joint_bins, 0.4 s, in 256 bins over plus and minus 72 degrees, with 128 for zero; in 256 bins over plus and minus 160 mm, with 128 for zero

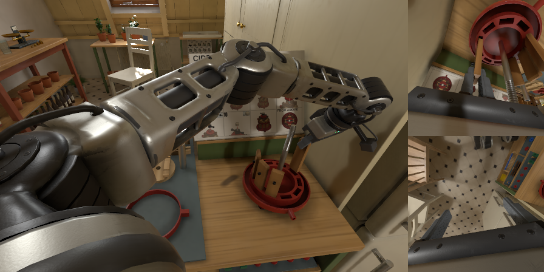R joints -16 133 37 102 -47 94 -146, 369 -283 428, 0 0 -100, 0 100 0, 110. L joints 97 16 -115 52 -94 85 -67, 607 235 177, 9 42 -90, -97 23 1, 11. Torso joints 431. Base. Head 52 37. Camera 94 68 539, 50 63 -60, 78 -62 0

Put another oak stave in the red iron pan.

128 128 128 128 128 128 128 255 127 129 128 129 128 126 128 0 128 128 128 128 128 128
